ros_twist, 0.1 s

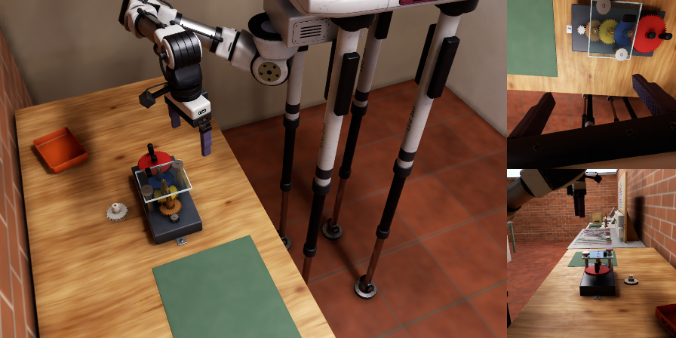R 506 221 1127, 1 0 -100, 40 -91 0, 110. Base. Camera 592 1016 1850, -20 -66 -73, -96 28 1

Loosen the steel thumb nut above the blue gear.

twist: {linear: {x: 0.046, y: -0.094, z: -0.152}, angular: {x: 0.05, y: 0.02, z: -2.00}}
gripper: {position: 0.070}
cmd_vel: {linear: {x: 0.000, y: 0.000}, angular: {z: 0.00}}
